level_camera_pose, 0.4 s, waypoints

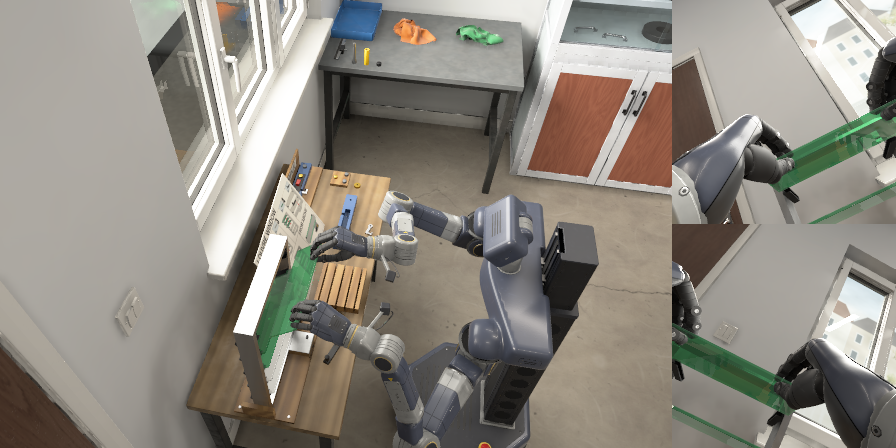R -62 1121 889, -87 49 -8, -50 -86 9, 0, tips 16 39 124, 21 53 125, 5 53 125, -12 52 122, -27 53 110. L -98 1122 721, -77 48 43, 48 87 -11, 0, tips 16 -39 124, 21 -53 125, 6 -52 125, -12 -52 122, -27 -53 109. Base. Camera 1617, -1 74 67, 100 1 0
R484780472413549492450414509000t500500500i500500500m500500500r500500500l500500500 L476781430423548543548587489000t500500500i500500500m500500500r500500500l500500500 B500500500

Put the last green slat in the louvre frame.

R480781473413548492451413510000t505538478i499481489m500490495r501493497l500498499 L471782431423547543548587490000t505459475i498519490m499511494r500507497l502503499 B500499500
